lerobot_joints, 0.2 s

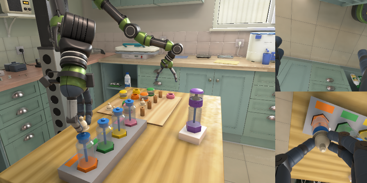R joints 48 36 66 -18 -69 -150, 492 -724 1031, -1 5 -100, -23 97 5, 19, tips 0 -18 145, 12 19 147, -12 18 147. L joints 0 39 36 0 -116 0, 601 220 895, 0 0 -100, -100 0 0, 126, tips 0 75 145, 12 -74 147, -12 -74 147. Torso joints 765. Base. Camera 748 -1087 1262, -26 91 -33, 96 26 -2
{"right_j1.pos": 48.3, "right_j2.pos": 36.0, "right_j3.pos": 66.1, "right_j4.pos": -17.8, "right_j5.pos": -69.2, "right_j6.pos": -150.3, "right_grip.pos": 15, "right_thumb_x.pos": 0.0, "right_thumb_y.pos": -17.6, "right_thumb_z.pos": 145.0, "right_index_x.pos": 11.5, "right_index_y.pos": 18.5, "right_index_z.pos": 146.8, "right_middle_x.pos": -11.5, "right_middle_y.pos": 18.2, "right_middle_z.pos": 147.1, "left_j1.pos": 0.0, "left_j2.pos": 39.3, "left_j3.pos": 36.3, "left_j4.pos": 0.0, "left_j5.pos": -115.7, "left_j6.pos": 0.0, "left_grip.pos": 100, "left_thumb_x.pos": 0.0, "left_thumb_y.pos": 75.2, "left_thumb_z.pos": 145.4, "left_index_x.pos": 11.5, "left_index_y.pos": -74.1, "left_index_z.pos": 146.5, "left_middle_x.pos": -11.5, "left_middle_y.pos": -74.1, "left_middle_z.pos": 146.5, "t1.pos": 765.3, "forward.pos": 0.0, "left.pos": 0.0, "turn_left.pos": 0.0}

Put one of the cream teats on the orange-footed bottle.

{"right_j1.pos": 48.4, "right_j2.pos": 36.0, "right_j3.pos": 65.6, "right_j4.pos": -18.0, "right_j5.pos": -68.6, "right_j6.pos": -150.2, "right_grip.pos": 3, "right_thumb_x.pos": 0.0, "right_thumb_y.pos": -10.8, "right_thumb_z.pos": 142.8, "right_index_x.pos": 11.5, "right_index_y.pos": 11.7, "right_index_z.pos": 144.5, "right_middle_x.pos": -11.5, "right_middle_y.pos": 10.8, "right_middle_z.pos": 144.9, "left_j1.pos": 0.0, "left_j2.pos": 39.3, "left_j3.pos": 36.4, "left_j4.pos": 0.0, "left_j5.pos": -115.7, "left_j6.pos": 0.0, "left_grip.pos": 100, "left_thumb_x.pos": 0.0, "left_thumb_y.pos": 75.2, "left_thumb_z.pos": 145.4, "left_index_x.pos": 11.5, "left_index_y.pos": -74.1, "left_index_z.pos": 146.5, "left_middle_x.pos": -11.5, "left_middle_y.pos": -74.1, "left_middle_z.pos": 146.5, "t1.pos": 765.3, "forward.pos": 0.1, "left.pos": 0.0, "turn_left.pos": 0.0}
